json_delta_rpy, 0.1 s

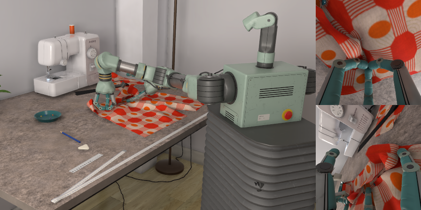R 673 345 50, 64 70 -31, -21 -23 -95, 142, tips 0 -82 147, 71 41 147, -70 41 147. L 515 523 9, 0 0 -100, -80 -60 0, 3, tips 0 9 132, 8 -5 133, -9 -5 132. Camera -1221 874 655, 89 -31 -33, -33 -95 2

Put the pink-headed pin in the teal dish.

{"right": {"position": {"x": 0.0, "y": -0.1, "z": 0.0}}, "left": {"position": {"x": -8.2, "y": 2.3, "z": 2.8}, "rotation": {"roll": 0.0, "pitch": -0.1, "yaw": -4.7}, "grip": 0.00}}
